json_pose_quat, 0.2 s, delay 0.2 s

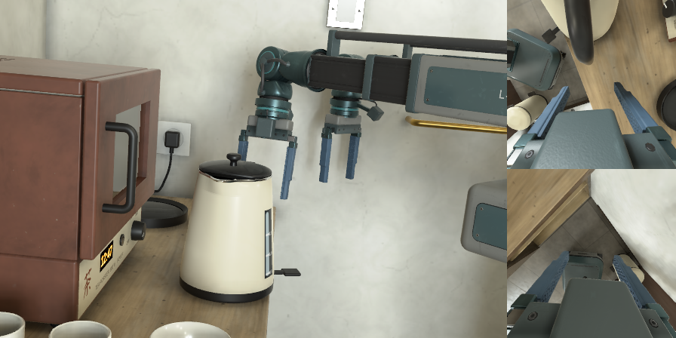R 653 -58 124, 0 0 -100, 0 -100 0, 80. L 607 218 128, -9 16 -98, 86 51 0, 80. Camera -239 1028 404, 72 -67 -20, -67 -74 8
{"right": {"position": [0.653, -0.058, 0.124], "rotation": [0.000, 1.000, 0.000, -0.001], "gripper": 0.080}, "left": {"position": [0.607, 0.218, 0.128], "rotation": [0.080, -0.494, -0.865, -0.045], "gripper": 0.080}}

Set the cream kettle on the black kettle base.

{"left": {"position": [0.571, 0.278, 0.127], "rotation": [0.077, -0.490, -0.867, -0.043], "gripper": 0.054}}
